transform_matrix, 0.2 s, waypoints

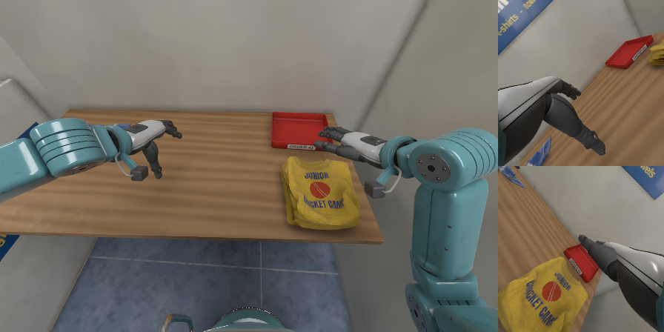R 440 -214 213, 17 5 -98, 95 26 17, 32, tips 63 99 77, 26 140 101, 4 152 104. L 488 206 211, 25 -8 -97, -93 25 -26, 96, tips 16 12 123, 21 -106 124, 5 -107 125. Base. Head 0 50. Camera 138 0 580, 64 0 -77, 0 -100 0
right matrix: -0.259 0.951 0.167 0.440 0.966 0.255 0.046 -0.214 0.001 0.174 -0.985 0.213; gripper: 0.032; thumb: 0.063 0.099 0.077; index: 0.026 0.140 0.101; middle: 0.004 0.152 0.104
left matrix: -0.261 -0.933 0.247 0.488 -0.965 0.249 -0.077 0.206 0.010 -0.259 -0.966 0.211; gripper: 0.096; thumb: 0.016 0.012 0.123; index: 0.021 -0.106 0.124; middle: 0.005 -0.107 0.125
base: 0.000 0.000 0.000
head: 0.000 0.873

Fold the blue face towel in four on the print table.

right matrix: -0.257 0.951 0.171 0.440 0.966 0.253 0.044 -0.215 -0.001 0.176 -0.984 0.213; gripper: 0.072; thumb: 0.059 0.021 0.122; index: 0.022 0.113 0.122; middle: 0.004 0.117 0.124
left matrix: -0.258 -0.931 0.257 0.488 -0.966 0.247 -0.077 0.206 0.008 -0.268 -0.963 0.211; gripper: 0.095; index: 0.021 -0.105 0.124
base: 0.000 0.001 0.000
head: 0.000 0.868
